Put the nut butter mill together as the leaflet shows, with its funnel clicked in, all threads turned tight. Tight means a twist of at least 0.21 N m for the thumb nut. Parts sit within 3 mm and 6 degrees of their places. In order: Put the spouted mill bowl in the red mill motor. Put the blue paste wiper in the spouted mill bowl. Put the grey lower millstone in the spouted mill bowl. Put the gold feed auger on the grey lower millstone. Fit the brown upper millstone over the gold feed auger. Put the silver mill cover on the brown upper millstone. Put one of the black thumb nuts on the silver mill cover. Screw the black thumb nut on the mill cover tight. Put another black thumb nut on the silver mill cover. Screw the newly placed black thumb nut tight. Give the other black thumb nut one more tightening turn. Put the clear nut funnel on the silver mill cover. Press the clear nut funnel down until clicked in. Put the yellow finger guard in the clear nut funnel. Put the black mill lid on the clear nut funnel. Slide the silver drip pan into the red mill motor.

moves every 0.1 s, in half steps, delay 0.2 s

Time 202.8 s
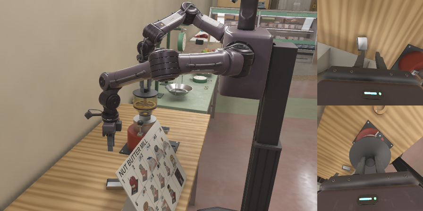C522 R487615587500600500587500549026e540522635 L454653513500600500501500600031e507551471

R504502500
hold
hold
R503500501500500500522
hold
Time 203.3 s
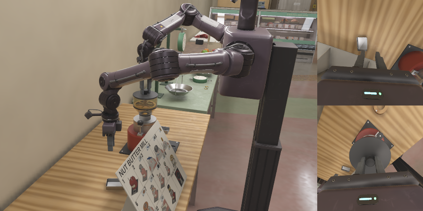C522 R487617587500600500587500549026e540523636 L454653513500600500501500600031e507551471

hold
hold
hold
hold
hold
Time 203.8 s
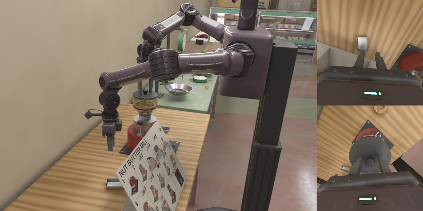C522 R487617587501600500587499549048e539523635 L454653513500600500501500600031e507551471

hold
R507466506 L504504498500482504540
R513440514500498500500 L504512494499464512540
R538448539501490502500 L506524490496448515540
R566472566500482500500e550472569 L509536487495436518540
R577502583498478501500e555486580 L508538489493430519540
